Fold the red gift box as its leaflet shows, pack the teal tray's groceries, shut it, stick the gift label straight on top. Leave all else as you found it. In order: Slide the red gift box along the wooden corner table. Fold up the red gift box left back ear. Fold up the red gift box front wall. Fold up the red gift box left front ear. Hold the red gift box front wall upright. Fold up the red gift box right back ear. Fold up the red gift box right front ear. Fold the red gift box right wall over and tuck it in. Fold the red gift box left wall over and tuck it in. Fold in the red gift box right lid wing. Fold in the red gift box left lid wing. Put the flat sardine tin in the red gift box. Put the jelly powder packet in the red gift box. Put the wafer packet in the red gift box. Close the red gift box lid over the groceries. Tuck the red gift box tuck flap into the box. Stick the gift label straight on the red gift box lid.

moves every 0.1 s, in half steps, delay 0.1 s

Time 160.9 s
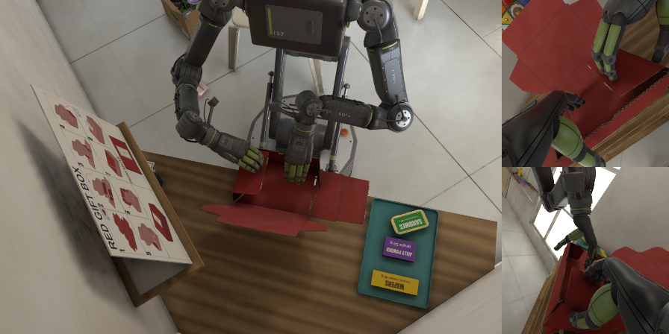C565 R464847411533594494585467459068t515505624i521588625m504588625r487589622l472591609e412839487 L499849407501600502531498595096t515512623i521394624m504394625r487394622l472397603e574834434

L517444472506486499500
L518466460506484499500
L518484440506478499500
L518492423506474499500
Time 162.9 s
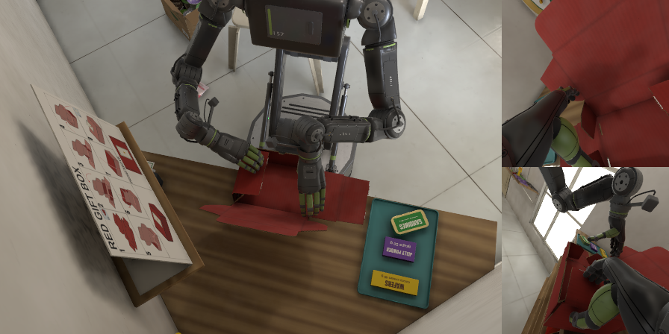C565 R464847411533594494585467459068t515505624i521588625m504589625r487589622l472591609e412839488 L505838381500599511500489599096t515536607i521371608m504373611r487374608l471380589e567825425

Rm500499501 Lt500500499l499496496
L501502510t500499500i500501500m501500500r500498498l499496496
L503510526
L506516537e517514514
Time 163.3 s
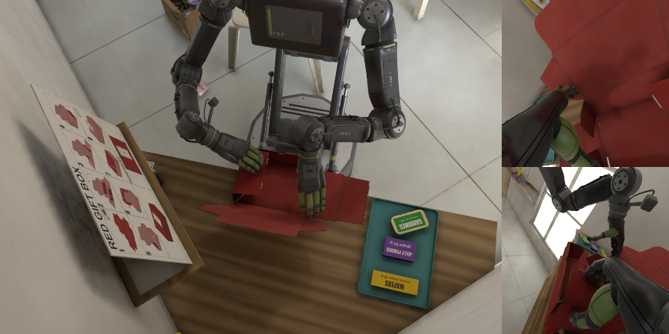C565 R464847411533594494585467459068t515505624i521588625m504589625r487589622l472591609e412839488 L505839383500599511500489599096t516536606i521371608m504371609r487370605l470377586e568827426

L506520535
L505524527
L504524519
L504520517
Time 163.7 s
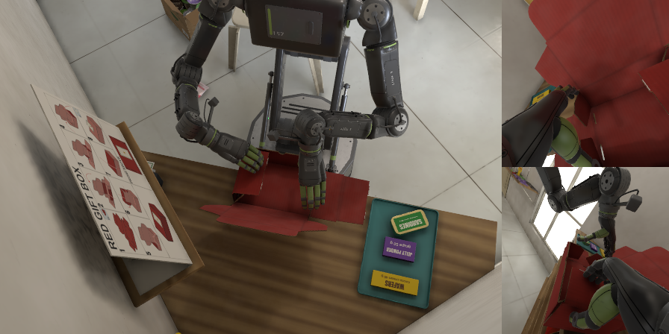C565 R464847411533594494585467459068t515505624i521588625m504589626r487589622l472591609e412839488 L506845389500599510500490599096t516535607i521371608m504371609r487370605l470377586e571830430

L506514519
L506510523
L507508527m499502501
Rm500499500 L507510529m499503502
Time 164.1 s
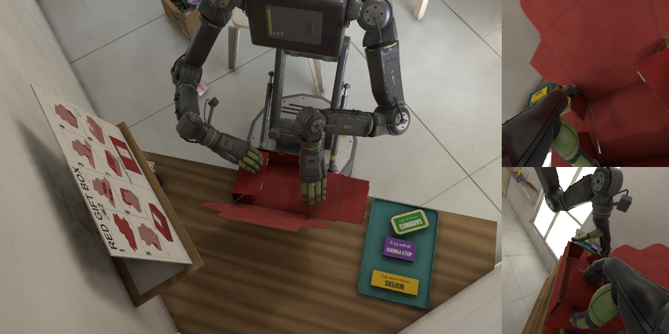C565 R464848411533594494585468459068t515505624i521588625m504589626r487589622l472591609e412839488 L507847393500600509500491600096t516535607i521371608m504368607r487370605l470377586e573832432

L507512529m499504503
L507514529502502500500m500505503
Rm500498499 L507518527500502500500m501505503
L504518521500500500500m501505503
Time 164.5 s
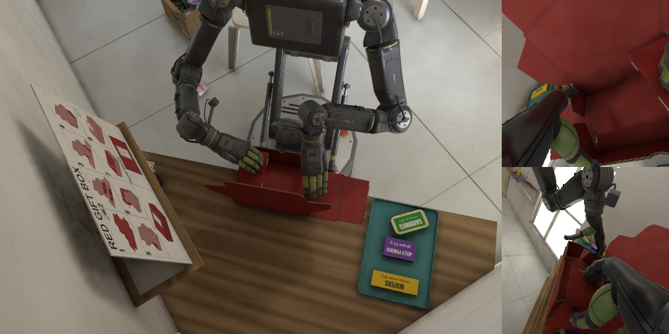C565 R464848411533594494585468459068t515505624i521588625m504588625r487589622l472591609e412839488 L508849399500600507501493600096t516535607i521371608m503369607r487370605l470377586e575834435

L503512512m501505504
Lm501505504
Rm501500501
hold
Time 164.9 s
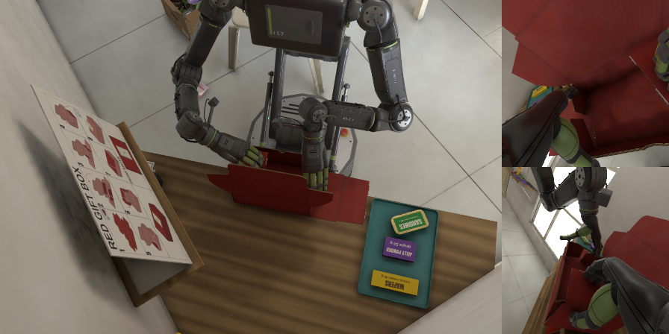C565 R464847411533594494585468458068t515505624i521588625m504587625r487589622l472591609e412839488 L508850400500600506500494600096t516535607i521371608m503371609r487370605l470377586e576835436

Lm502504503
Rm500501501 L502510502498500500500
L504520504486502501500
L502522504482502500500
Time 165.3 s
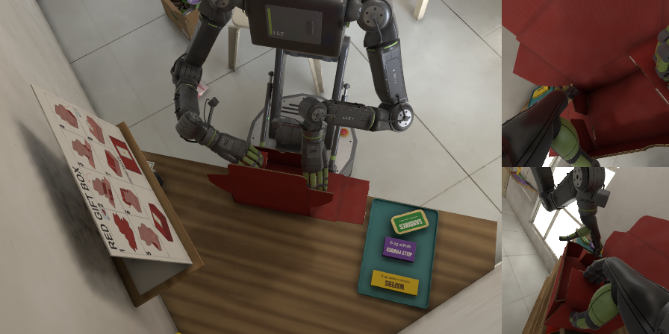C565 R463847411533594494585468458068t515505624i521588625m504587625r487589622l472591609e412839488 L509851400500600500500500600096t516535607i521371608m504371609r487370605l470377586e577835438

L498516496488500501500
Rm501502500 L499512490490500499500
L501518494484500498500m501502502
L502524498478502500500m500500501
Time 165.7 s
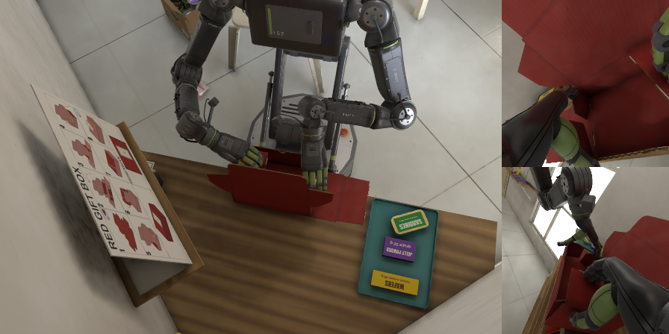C565 R463848411533594494585468458068t515505624i521588625m504589625r487589622l472591609e412839488 L508854398501599486500514599096t515536606i521371608m505373610r487370605l470377586e580837440

L502528502472502501500t500499501e526506521
L502526502476500501500
Rm500500501 Lt500499502m500501501
hold
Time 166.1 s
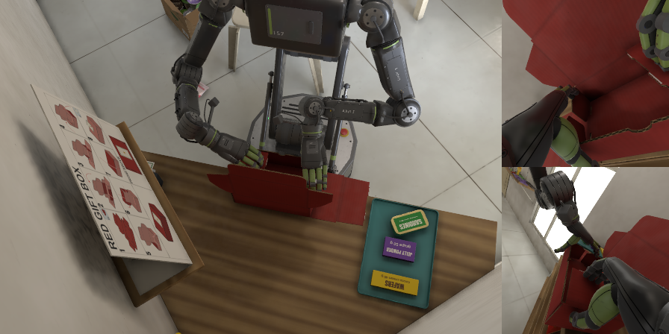C565 R464848411533594494585468458069t515505624i521588625m504589625r487589622l472591609e412839488 L508857398500595470500530595096t515536607i521371608m504370610r487370605l470377586e583838443

Lm500502501
hold
R502502498499496506500t500501501i500499501m499499500r500499500l500499500 Lm500503501
R503510492496488516500m499498500
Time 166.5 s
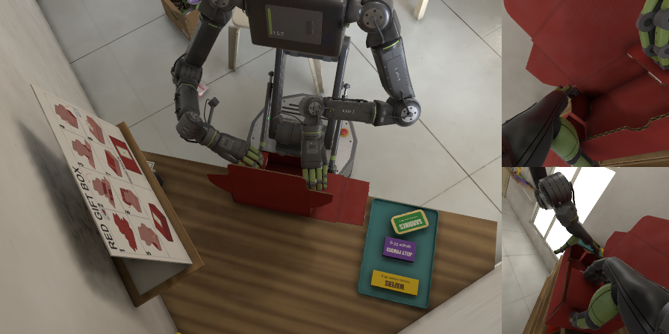C565 R464848411531595495586469459068t515505624i521588625m504589626r487589622l472590609e412839487 L508858398500595470500530595096t515535608i521371608m504370609r487370605l470377586e583838443

R503518486497482524500t500501500r500499500
R503524486499480530500i500499500 Lt500500499
R503526492501484528500t500503500i500497500m500495500r500495500l500496500
R498524498502490522500t500504500 Lm500504501
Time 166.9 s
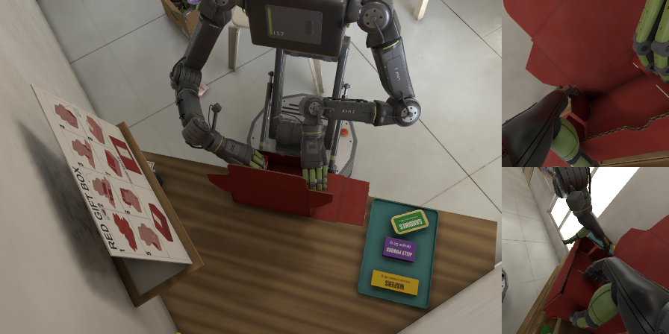C565 R463853409513599497595487472065t516507624i521587626m504586626r488587622l472589609e412835479 L508858398500595470500530595096t515536607i521371608m504370609r487370605l470377586e583838443

R494520501504494519500t499505500i500496500m500495500r500495500l500494500 Lt501499500
R492518503504496517500t499504500i500496500m500500499r500495500l500495500
R492518503503498512500t499500500i500498500m500499500l500497500
R487518505501498508500t500506500i500498500m500498500 Lt500499501m500503502
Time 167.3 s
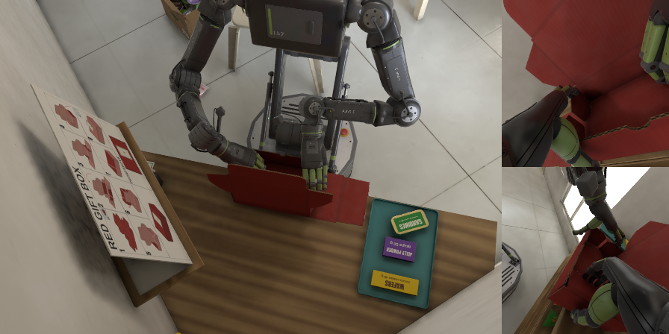C565 R462858409501600499597498475058t515511624i521583626m504584625r488581622l472582609e412833477 L508858398500595470500530595096t515536606i521371608m504371608r487370605l470377586e583838443

R487516505
R489514505t501507500i500497500m500497500r500498500l500498500
R492510503t501506499i500495499m500496499r500496500l500497500
R496510502m500495499r500495500l500496500 Lt500500501m500503502
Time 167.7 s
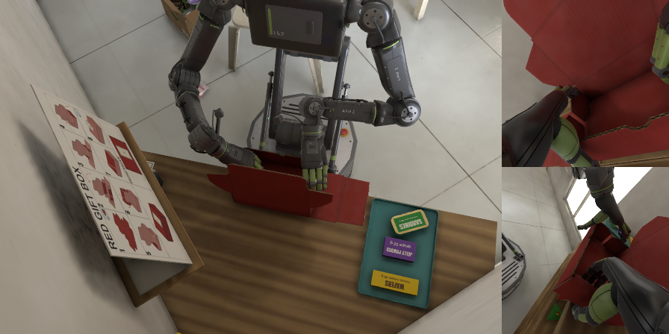C565 R459861410500600500597500476049t515518624i521581625m504582625r488579622l472580609e411834479 L508858398500595470500530595096t515535607i521371608m504371609r487370605l470377586e583838443

R498508502t500504500i500495500m500495500r500499500l500496500
R496502504502498500500t500503500i500496500m500496500r500499500l500496500
R493496505502496500500t500503500i500496500m500497500r500499500
R491494505500494500500t500504500i500495500m501496500r500499500l500497500 Lm500503503
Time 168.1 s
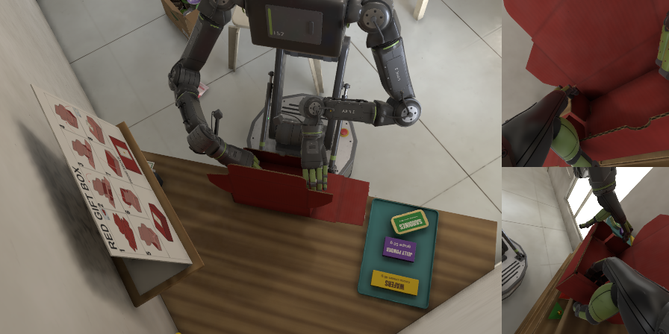C565 R458862410500600501597500477041t516522624i521578625m503578625r488577622l472575609e411834479 L508858398500595470500530595096t515535608i521371608m504370609r487370605l470377586e583838443

R493494505498494500500r500499500
R496492504500492500500t500503500i500495500m500496500r500499500l500497500 Lt500500499
R500492504500490500500t500503499i500495499m500495499l500497500 Lm500504502
R500492502500488502500t500503499i500495499r500499500l500497500 Lm500505502
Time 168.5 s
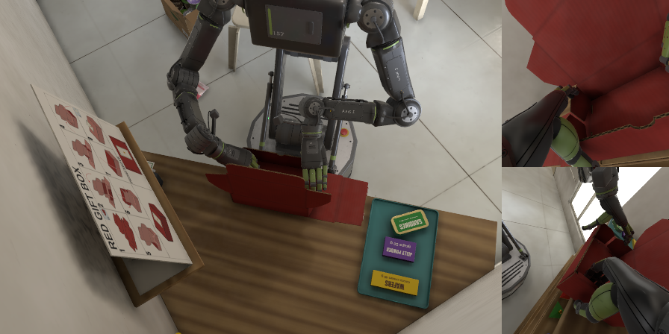C565 R457860410500600500599500483034t516526624i521575625m504574625r488576622l472572609e410833478 L508858398500595470500530595096t516536607i521371608m504370609r487370605l470377586e583838443

R500490502500488502500i500495499m500496499r500499500l500497500 Lt499499500
R500490502500488500500i500496500m500497500
R502492502500488500500i500496500r500499500
R500492502500488500500t500501500m500498500
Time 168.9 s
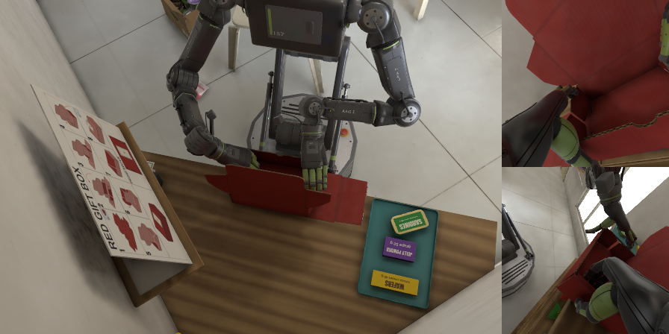C565 R457859410500600500600500492029t516528623i521573625m504571625r488575622l472569609e410831476 L508858398500595470500530595096t515536606i521371608m504370609r487370605l470377586e583838443

R500492502500490500500t500502500i500496499m500498500r500499500l500499500 Lt500499501m500505502
Ri500496499
Ri500495500m500498500r500499500
Rt500504500i500495500r500499500l500499500
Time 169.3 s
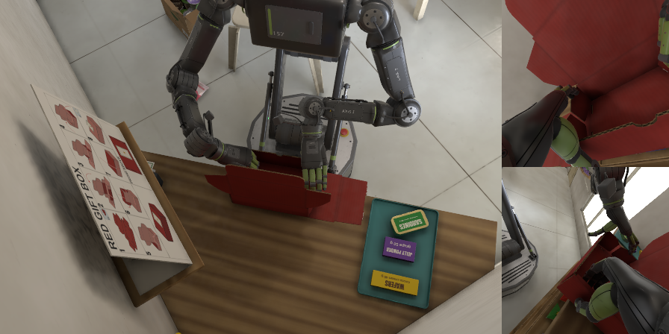C565 R457858410500600500600500497027t516528623i521572625m504570625r488574622l472569609e410830475 L508858398500595470500530595096t515535607i521371608m504370609r487370605l470377586e583838443

Rt500505499i500494499m500498499 Lm499505502
Rt500507499i500493499m500497500r500499500l500498500
Rt500509498i500493499m500496500r500498500
Rt500509498i500493499m500497500l501498500
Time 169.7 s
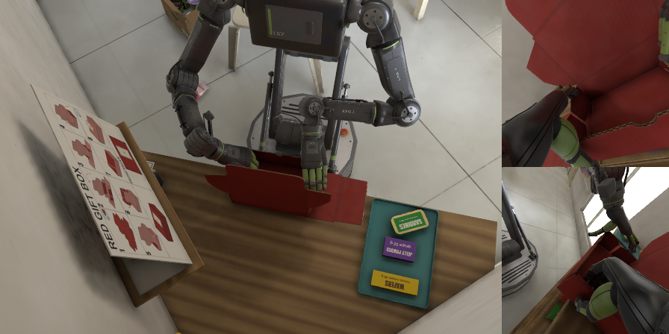C565 R457858411500600500600500497023t516530623i521570625m504567625r488572622l472567609e410830475 L508858398500595470500530595096t515535607i521371608m504371609r487370605l470377586e583838443

Rt500511497i500492498m500496499r500498500l501498500
Rt501512497i500491498m500496499r500498500l500497500 Lt499500500
Rt501513496
Rt501513496i500491498m500497499r500498500 Lt500501500m500504502
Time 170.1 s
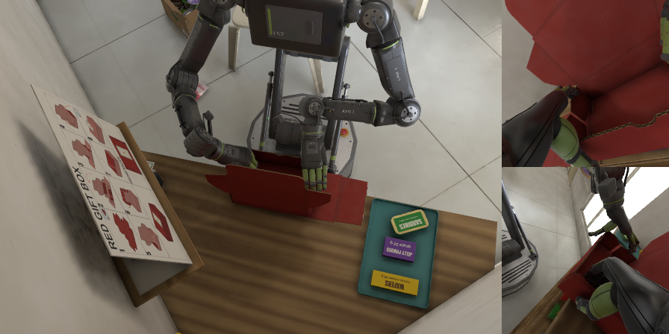C565 R457858411500600500600500497018t516532623i521567625m504564625r488570622l472564609e410830475 L508858398500595470500530595096t514535607i521371608m504371609r487370605l470377586e583838443

R504496500t501515495m500496499r500498499
R502492500t501516495i499490498r500498499
Rt501517494i499489497r500498500l500499500
Rt501518494i499488497m501495499r500499500 Lt501500499m500503502
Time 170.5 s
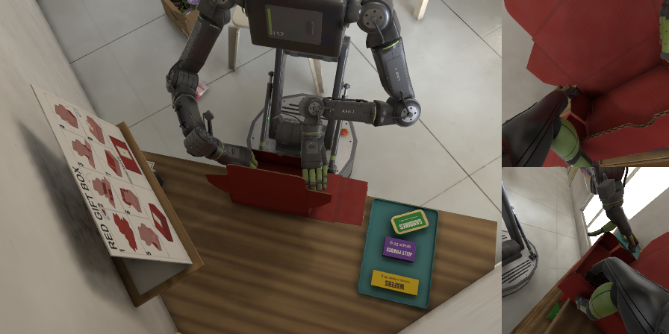C565 R457858410500600500600500497017t516533623i521567625m504564625r488568621l472563609e410830474 L508858398500595470500530595096t514536607i521371608m504371609r487370605l470377586e583838443

Rm501495498r500499500l500499500
Rt501518494r500498500 Lt501500500
Rm500495498r500499500
Lt501499501m501503503
Rr500499500l501499500
hold
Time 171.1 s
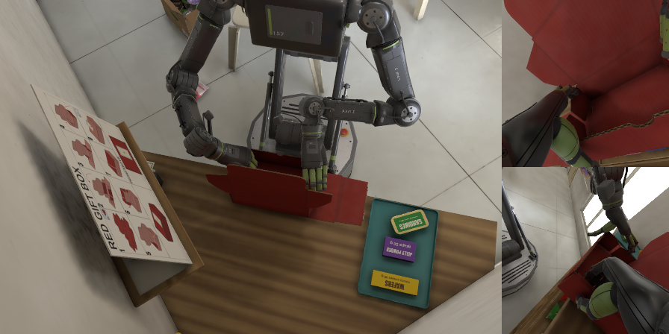C565 R457858410500600500600500497017t516533623i521566625m504564625r488566621l472562609e410830474 L508858398500595470500530595096t516536607i521371608m504370609r487370605l470377586e583838443

R502496502
R504494504 Lt500499500m501504502
hold
Lm501504501
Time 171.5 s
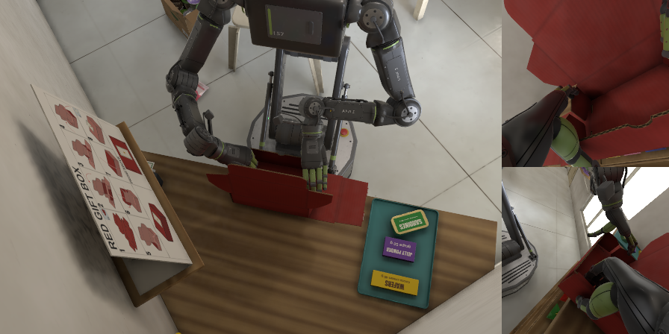C565 R457857411500600500600500497017t516534623i520567625m504564625r488565621l473562609e410830474 L508858398500595470500530595096t515536606i521371608m504370610r487370605l470377586e583838443

hold
Lm500504501
Lt499500500
R500496502
R500494502 Lt500501500m499504502
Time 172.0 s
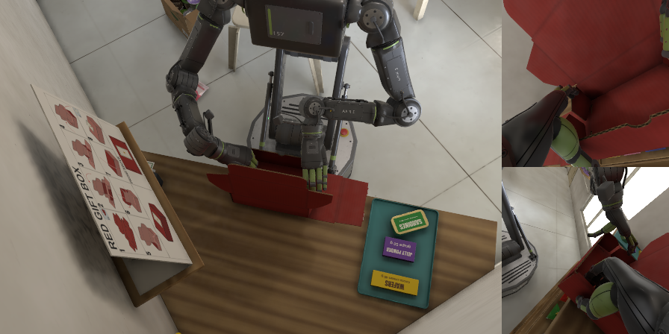C565 R457857411500600500600500497016t516534623i520567625m504564625r488565621l473562609e410830474 L508858398500595470500530595096t514536606i521371608m505371609r487370605l470377586e584838443

hold
hold
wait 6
R500496504 Lt501499500m500504503
hold
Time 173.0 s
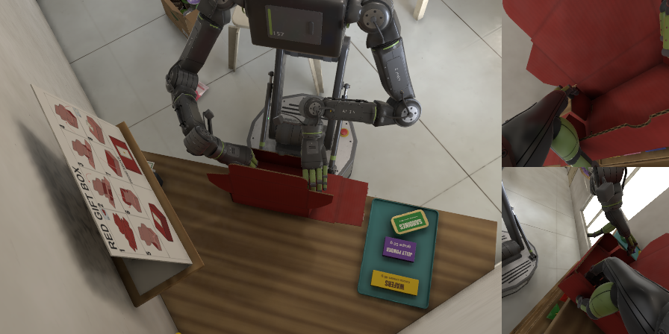C565 R457857411500600500600500497016t516534623i520567626m504564625r488565621l473562609e410830474 L508858398500595470500530595096t515536606i521371608m504371609r487370605l470377586e583838443

hold
Rt501521492i500485496m500493498r500498500
R500500502501500494500t503530486i500480493m500490496r500497499
R498502502499502490500t503533483i500478492m501489495r500496499
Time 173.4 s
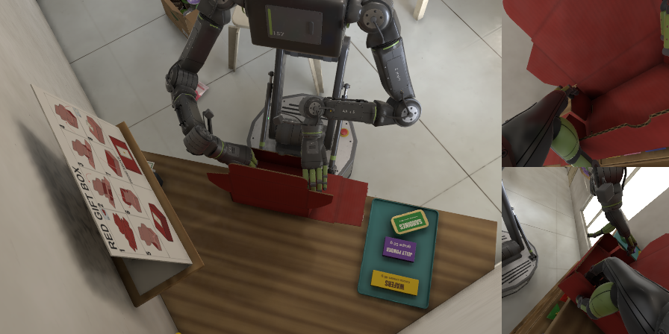C565 R457856411502600500600499496016t516534623i521567626m504564625r488563621l473562609e410830475 L508858398500595470500530595096t515536606i521371608m504370609r487370605l470377586e583838443

R498502502499502488500t504534483i499477492m501488495r500497499l500499500
R498502502499500488500t503533483
R498502502499500488500i499476491r500498500 Lt500500499m500504502
R500502502499502490500t502526488i500481493m500490496r500499500
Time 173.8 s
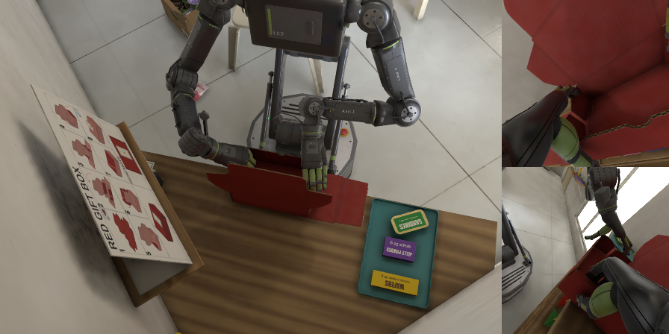C565 R457857411511599500599489495012t516537622i521566625m504563625r488561620l473561609e410832477 L508858398500595470501530595096t515536606i521371608m504370609r487370605l470377586e583838443

R500500500499502494500t502521492i500484495m500492497
Rt502520492
Lt500501499
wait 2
Lt501501499
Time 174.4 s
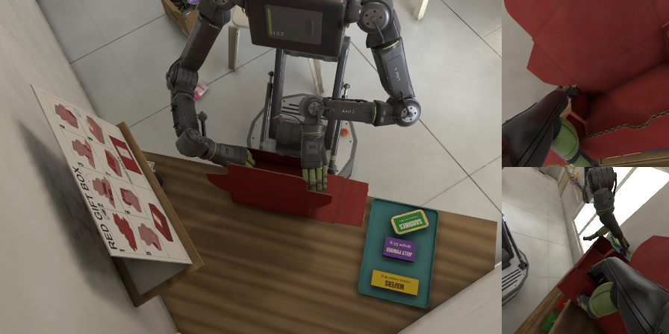C565 R457858411513599499599487494011t516537622i521565625m504562625r488560620l473561609e410832478 L508858398500595470500530595096t514536605i521371608m504370609r487370605l470377586e583838443

Lt501501499m499505501
R504498500
hold
R504498502 Lm500504502
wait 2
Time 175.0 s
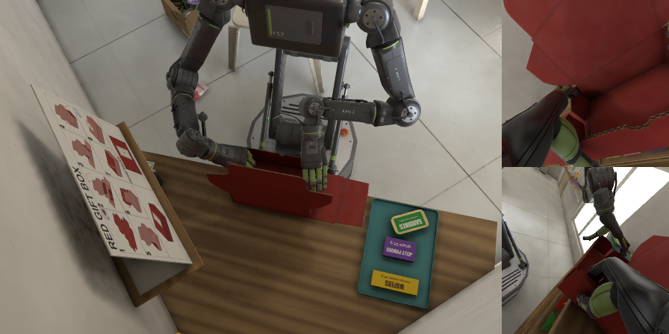C565 R457858411513599499599487494011t516537623i521565625m504562625r488560620l473561609e410832478 L508858398500595470500530595096t514537605i521371608m503371608r487370605l470377586e583838443

R500498502501500494500
R498498502501500492500 Lm500504503
R498500502499500490500
R498500502499500490500
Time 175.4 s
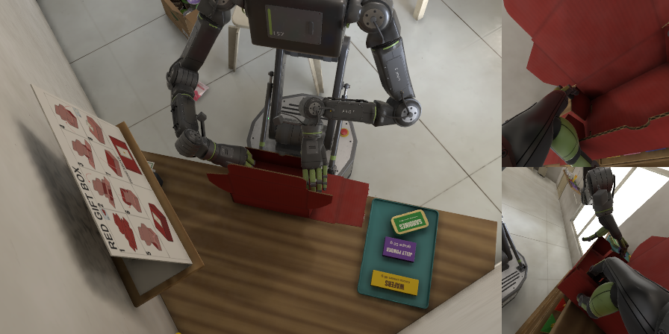C565 R457858411517599499598483494011t516538622i521565625m504562625r488560620l473561609e410833479 L508858398500595470500530595096t514537605i521371608m504371609r487370605l470377586e584838443

R498498502
Lm501504502
Rt503518492i499484494m500492496r500499500 Lt501500500
hold
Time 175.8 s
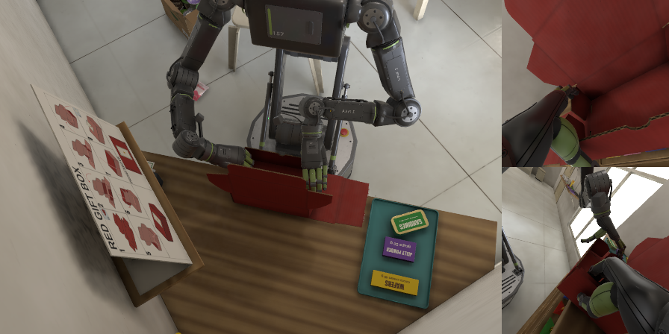C565 R457858411521598499598479494010t515539622i521565626m504562625r488560620l473561609e410833479 L508858398500595470500530595096t515537605i521371608m504371609r487370605l470377586e583838443

hold
Lm500503502
hold
hold
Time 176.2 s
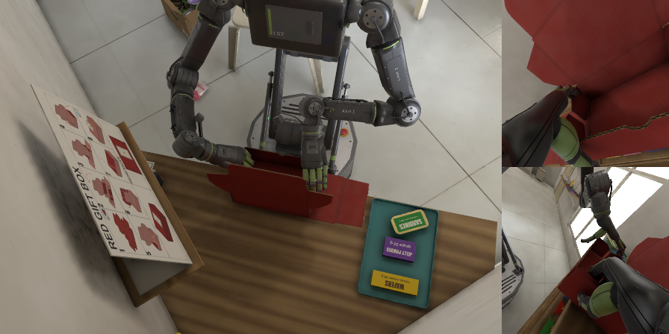C565 R456858411520598499598480494009t516539622i521564625m503561624r488560620l473561609e410833479 L508858398500595470500530595096t515537605i521371608m504371609r487370605l470377586e583838443

hold
hold
hold
hold
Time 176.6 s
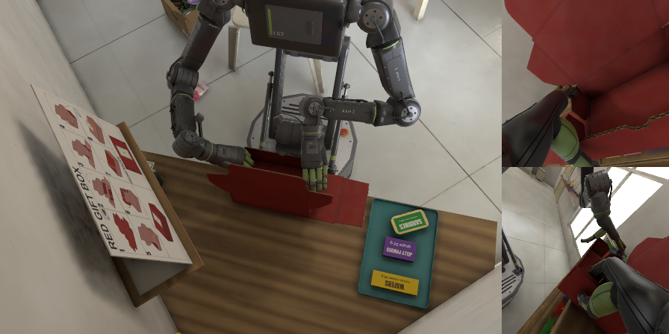C565 R456858411520598499598480494008t515539622i521564625m503561624r488560620l473561609e410833479 L508858398500595470500530595096t515537605i521371608m504371609r487370605l470377586e583838443

R504508500501500510500t503514495i499487496
R508516501502502520500t503509497i499490497m501495498r500500501
R510520499501502524500t502506499i499491498m501496499r500501501
R510528499501500524500 L502502500
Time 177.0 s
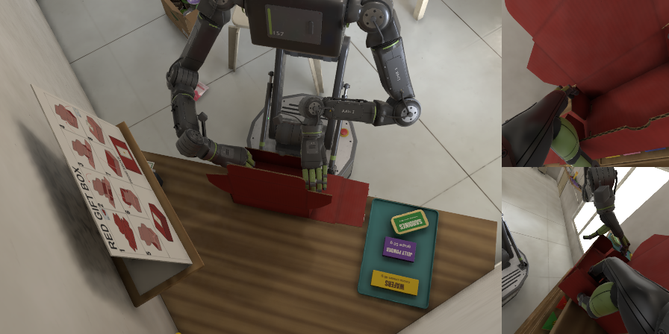C565 R457860411509600499599491494009t517537623i521563625m504560623r488560621l473561609e410832478 L508858398500595470500530595096t515537605i521371608m504370609r487370605l470377586e583838443

R508522501502500516500i500493498m500498500r500499500
R504512502t500509497i500494498 Lt499500500
Rt499509497i500496499r500499500
Rt499508497i500497499m500499500
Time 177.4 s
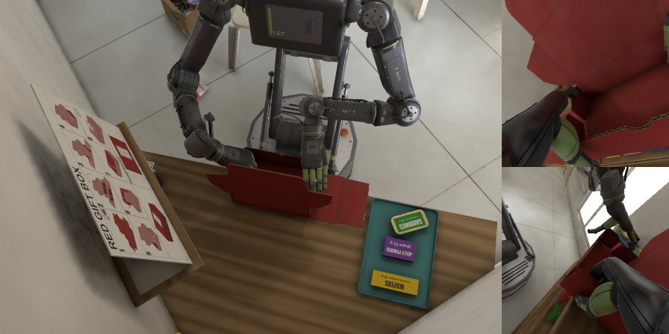C565 R457862411502600500600498493010t518535623i521562625m504560624r488559621l473561609e411832476 L508858398500595470500530595096t514537605i521371608m504370609r487370605l470377586e583838443

Rt499511496i500495498r500499500
R502506502500500498500t500522491i500488496m500496498r500498499
Rt501529486i499484494m500493497r500497499 Lt500499500
R502502504500500496500r500497499 Lt500499501
R502500504501498494500t501529486i499483494m501492497l500499500
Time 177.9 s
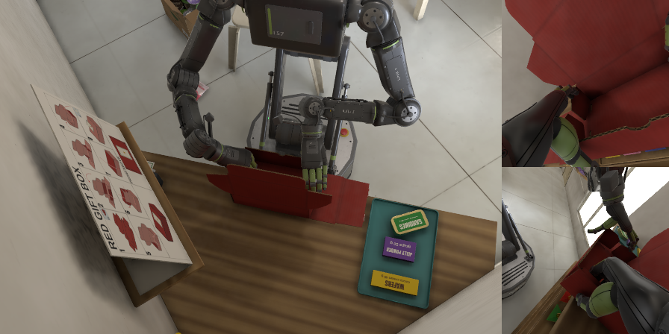C565 R457862411504600500600496493006t517539622i520561624m504559624r488557620l473561609e410832477 L508858398500595470500530595096t514536605i521371608m504370609r487370605l470377586e583838443

R502498502499498492500t502526488m501492497
R502494500499500490500i500483494m501492497l500498500 Lt501500500m501505502
R500494502499502490500t500517493i501486496m500494498
R500494502499500490500t500514495i501488496 Lt501500500
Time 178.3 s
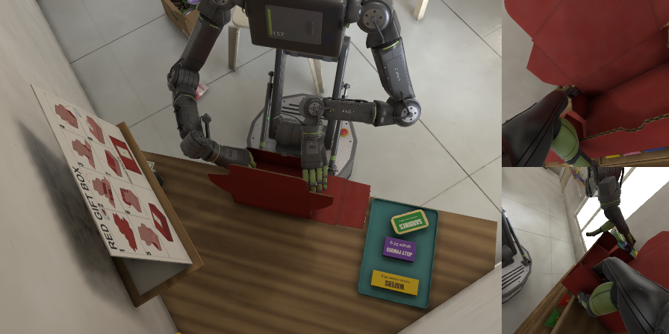C565 R457861411511599500599489493003t517541622i520561625m504558624r488556620l473559609e410833478 L508858398500595470500530595096t514536606i521371608m505370609r487370605l470377586e584838443

hold
hold
Rt500517493i499486495m501493497l500498500 Lt501500500m499504502
Lm499504503
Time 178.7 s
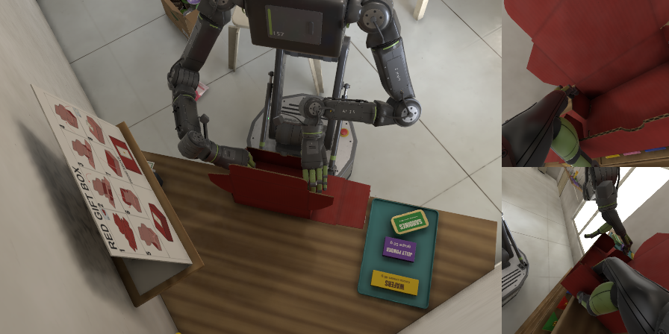C565 R457861411513599499599487494003t517541622i521561625m504558624r488556620l473558609e410833479 L508858398500595470500530595096t515536605i521371608m505371609r487370605l470377586e584838443

hold
hold
Rt499514494i500487496 L507478493514504499500t500501499i500499499m500503501r500499499l499498497
Rt498512495i500489496m500494497 L512456485528506499500
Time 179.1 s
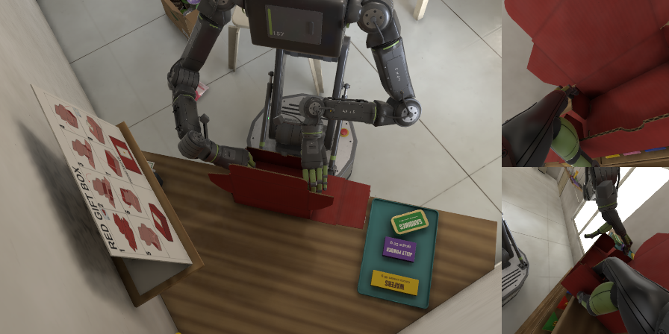C565 R458861411513599499599487494003t517541622i520560625m505558624r488556620l473557609e410833479 L509856398500596473502527596096t515537605i521371607m504372610r487370605l470377586e584837442

Rt498511496m500494498 L509446487536504500500t500501500m500500499
Rt498510496i500490496m500495498r500501501 L502448498538502500500t500500501m500497498
Ri500491497 L500450502536502502500
Rt498510496 L497454506534502506500t500499501m500497499
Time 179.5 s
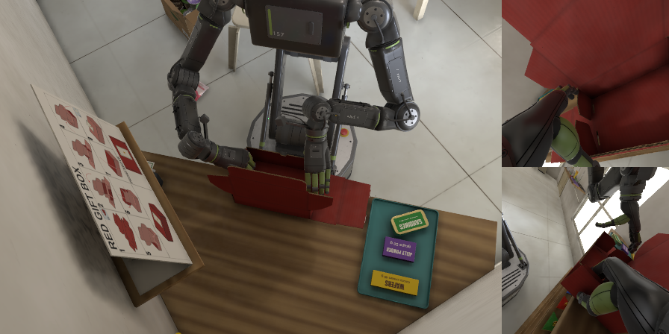C565 R457861411513599500599487494004t517540623i521560625m505558625r488557621l473557609e410833479 L510846397499600500504500600096t515537606i521370607m504371609r487369604l470377586e579832435

R500502502t498512496i499490497r500499500 L489464513524504517500
R502508502t498509497i499491497 L480474520511504529500t500496504i500504504m500503503r500504504l501501501
L469482525500506534500t500497503i500502502m500502501e512518523
Rt498510496r500499500 L463488526494506536500t500497503i500504504m500505504r500504504l501504504
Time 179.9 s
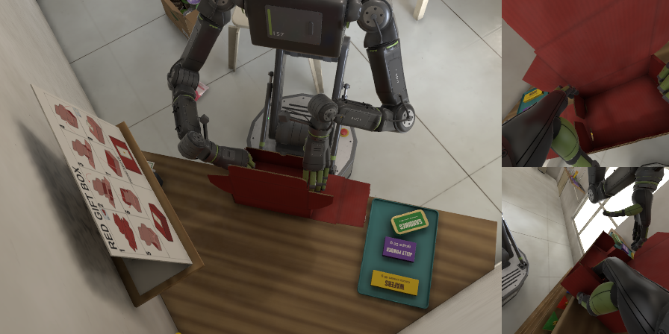C565 R457862411513599499599487494004t516539623i520560625m505557624r488556621l473557609e410833479 L505840401481598512509490599096t515534609i521373609m504372610r487372607l471379588e577834436

R502504502t499513495i500491497 L459494524490506535500t500496503i500504504m500505504r500505504
Rt499515494i500490496r500499500 L457496524488506535500t500492506i500510508m500510508r500506504l501505505
Rt499516494i500489496m500494497r500498499 L454496521490506537500t500491506i500505504m500505504r500506504l500502502
Rt499515494 L452496521494508538500t500494504i500506504m500505504r500505504l500505504
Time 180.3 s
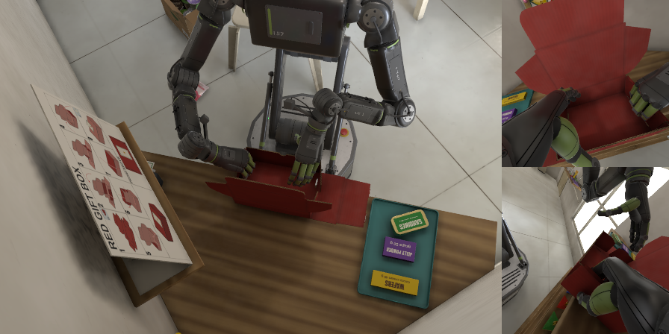C565 R457862411513599499599487494004t516540623i520560625m504557624r488556621l473557609e410833479 L494838405456590507515500599096t515527614i521380616m504380617r487378612l472385594e579840445

L456492514504510535500t500493505i500505504m500505504r500504503
L461488504513510533500t500494504i500511507m500510507r500509506l500505504
L469486493519508530500t500494504i500506504m500506504r500505503l500504503
L475486487521506528500t500493503i500507504m500506503r500509506l500505503
